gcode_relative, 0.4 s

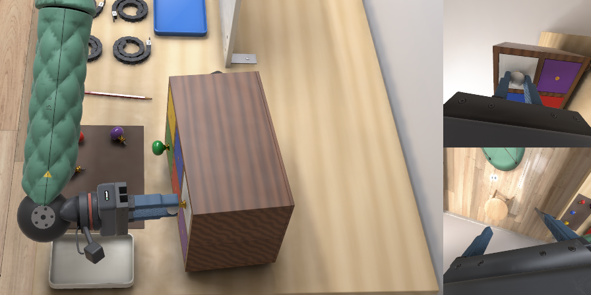R 541 47 399, 0 0 -100, 0 100 0, 110. L 986 468 165, 48 88 0, -10 5 -99, 28. Camera 1497 42 1222, -42 43 -80, 61 79 10

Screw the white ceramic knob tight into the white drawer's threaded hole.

T1 G91 G1 X0.1 Y0.1 Z-0.1
T2 G91 G1 X0.7 Y-1.3 Z-0.1 A-11.2 B-19.7 C2.4 S43.2
